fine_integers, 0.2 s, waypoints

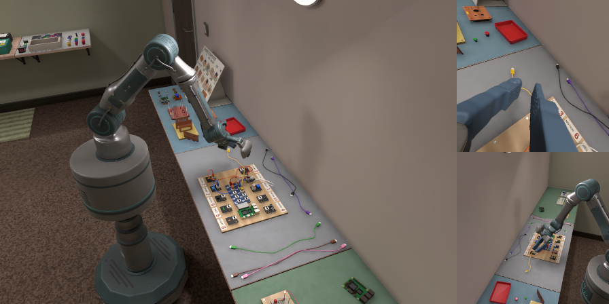R 480 -303 134, 66 27 -70, 37 -93 -1, 22. Base. Camera -439 -1294 1063, 54 60 -58, 73 -68 -3
47994,-30281,13353,-27166,-5175,-11395,2182,0,0,0

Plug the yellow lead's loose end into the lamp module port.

51824,-24024,9257,-24619,-8068,-14105,2183,-10,-10,0
